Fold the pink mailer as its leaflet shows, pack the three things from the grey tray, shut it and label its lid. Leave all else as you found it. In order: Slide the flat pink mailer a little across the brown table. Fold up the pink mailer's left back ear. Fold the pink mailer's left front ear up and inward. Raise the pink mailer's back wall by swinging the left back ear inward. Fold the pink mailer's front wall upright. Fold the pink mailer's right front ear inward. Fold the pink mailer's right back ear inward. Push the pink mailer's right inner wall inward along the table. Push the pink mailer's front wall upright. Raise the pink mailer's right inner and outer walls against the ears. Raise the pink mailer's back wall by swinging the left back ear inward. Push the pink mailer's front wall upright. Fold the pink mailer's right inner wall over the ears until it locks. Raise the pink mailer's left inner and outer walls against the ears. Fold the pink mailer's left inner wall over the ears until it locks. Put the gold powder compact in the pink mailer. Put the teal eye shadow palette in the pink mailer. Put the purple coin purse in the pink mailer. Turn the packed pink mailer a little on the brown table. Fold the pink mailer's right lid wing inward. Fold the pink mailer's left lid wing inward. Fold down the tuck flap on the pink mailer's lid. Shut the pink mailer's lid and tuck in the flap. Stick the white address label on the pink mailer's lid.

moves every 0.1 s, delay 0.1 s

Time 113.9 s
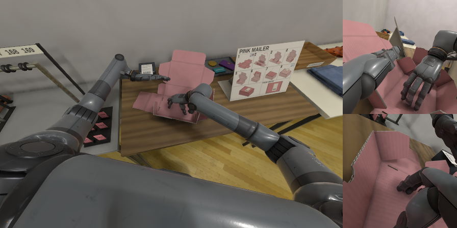C558 R509644350496600502415496552093t516489622i528595626m506602624r482602621e594595274 L478624368553557437416524451028t558397574i533357597m506347601r478356597e417593302 E512558

Rt501511503i500501500m500497501 L501519491503502499500
R504519499t501508503i500502500m500498501 L500511484504503499500e489507486
L500510481505504498500
L501512480505504497500r500502503
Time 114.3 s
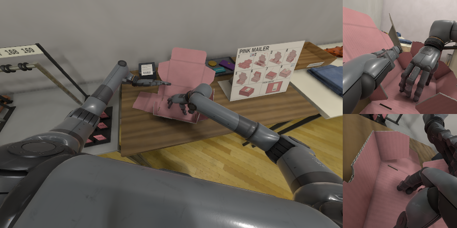C558 R509645350496600502415496552093t516489622i528596626m506602624r482602621e594595274 L479630364552560439415529456028t558397574i533357597m506347601r478354594e418595300 E512558

Ri500502499 L502514480505503497500
L501517479505501497500r501504505
L501520479504500497500
Rt501507502 L501523481504500497500
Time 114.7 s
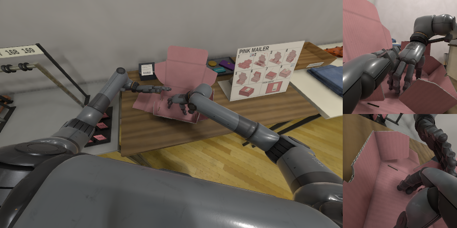C558 R509644350496600502415496552094t516489622i528597626m506602624r482602621e594595274 L479634355555564446416540462028t558397574i533357597m506347601r478353594e414600292 E512558

Rt501508502 L501523486503500497500r501506506
Rt501511503i500499501m500497501 Lr501506507
Rt501514504i500497501m500496501 L500510500
Rt501520504i500493501m500494501
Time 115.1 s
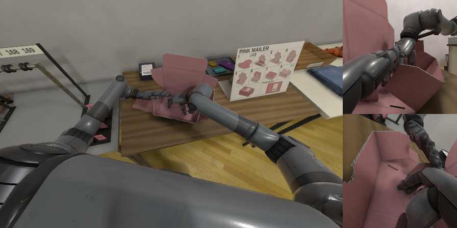C558 R509644350496600502415496552095t516489622i528598626m506602624r482602621e594595274 L479639350558565452419547466028t558397574i533357597m506347601r478354595e412604285 E512558

hold
R503513498t501518504i500496501m500495501
R503498496t501511504i500501500m500497501r500501500
R502483489498499502500t502500501i501507498m500502500r500503500 Lr501506507
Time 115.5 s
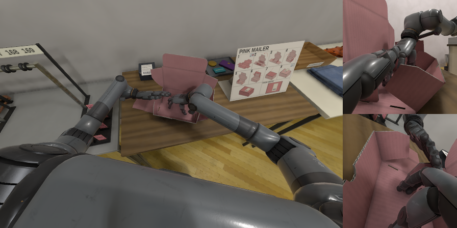C558 R510644349496600502415496552087t515494623i528595627m506601625r482602621e594595273 L479638350559565452419548466028t558397574i533357597m506347601r478354595e412604284 E512558

R500471477497498504500t502492499i501510498m500506500r500503500 Lr501506508
R499467465497497505500t501488497i501510498m500507500r500504500
R498470459496497504500t500492498 Lr501508509
R493476458496497503500r500502500
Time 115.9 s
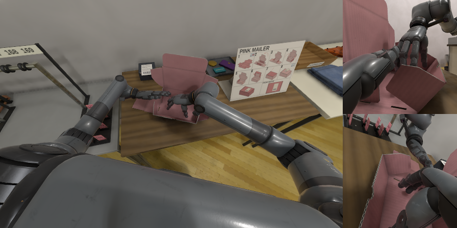C558 R510632337491600498414493550096t517490623i529605624m506606625r482606621e600593268 L479638350559566453419548466028t558397574i533357597m506347601r478353594e412604284 E512558

R483486458i500501500
R474495458498499501500 Lr501507507
R469500459
R468508465
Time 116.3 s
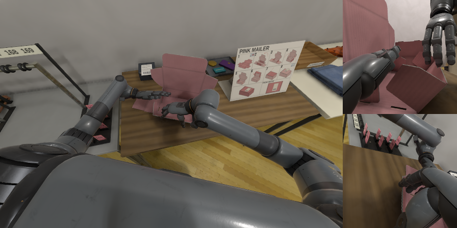C558 R502627318489599495413493548096t517488622i529606624m506607625r482607621e603595263 L479638350559566452419548466028t558397574i533357597m506347601r478357598e412604284 E512558

R468522480 Lr501505506
R472529497
R482522512
R492509521
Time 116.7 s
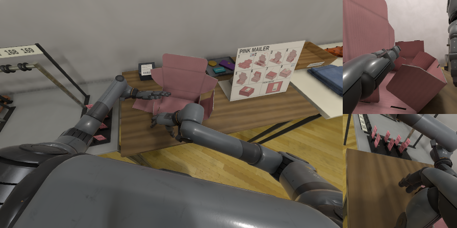C558 R489635311489599494413493548096t517488622i529606623m506607625r482607621e595602261 L479638350559566452419548466028t558397574i533357597m506347601r478355596e412604284 E512558

R501497524
R505491526
R507492528
R506495525 Lr501507508
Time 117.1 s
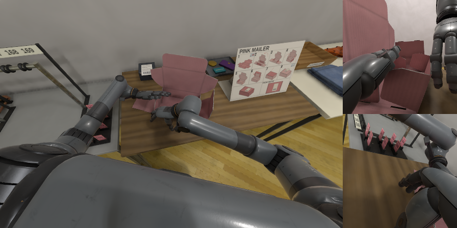C558 R489634320489599495412493548096t517488622i529606623m506607625r482606621e592601267 L479638350559566452419548466028t558397574i533357597m506347601r478355596e412604284 E512558

R503498515
hold
R501500502r500501499
Rr500502499
L500512500496499503500
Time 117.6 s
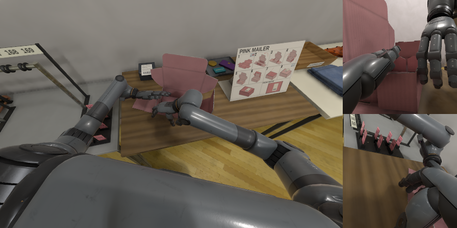C558 R490633325489599494412493548096t517488622i529606623m506607625r482606621e592599270 L479638350559566453419548466028t558397574i533357597m506347601r478355597e412604284 E512558

L500517502502499503500
Rr500502500 L500519503507499504500
Rr500502500 L500519504508499504500
R500501503 L501517505508499504500r501508509
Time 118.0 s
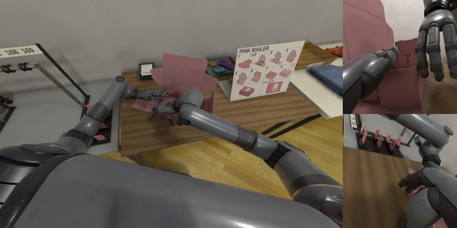C558 R491633325489599494412493548096t517488622i529606623m506607625r482607621e592599270 L480640352559571461419551471028t558397574i533357597m506347601r478355596e412605282 E512558

L501517505509499504500
L501516505509499504500
L501516506509499503500r501507508
Rr500502499 L501514505507500503500
